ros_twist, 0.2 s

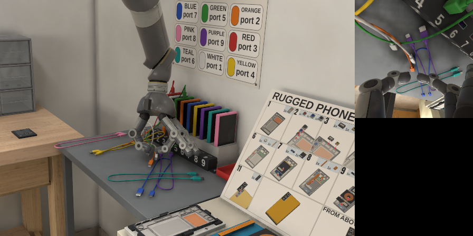R 611 -152 38, -27 -14 -95, 18 -98 9, 13, tips 0 -19 158, 30 124 157, 0 17 160, -30 125 157. Base. Camera -263 -810 473, 80 53 -29, 56 -83 4

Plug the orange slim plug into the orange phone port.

twist: {linear: {x: -0.003, y: 0.004, z: -0.024}, angular: {x: -0.09, y: -0.33, z: 0.15}}
gripper: {position: 0.013}
thumb: {thumb_x: 0.000, thumb_y: 0.000, thumb_z: 0.000}
index: {index_x: 0.000, index_y: 0.000, index_z: 0.000}
middle: {middle_x: 0.000, middle_y: 0.000, middle_z: 0.000}
ring: {ring_x: 0.000, ring_y: 0.000, ring_z: 0.000}
cmd_vel: {linear: {x: 0.000, y: 0.000}, angular: {z: 0.00}}
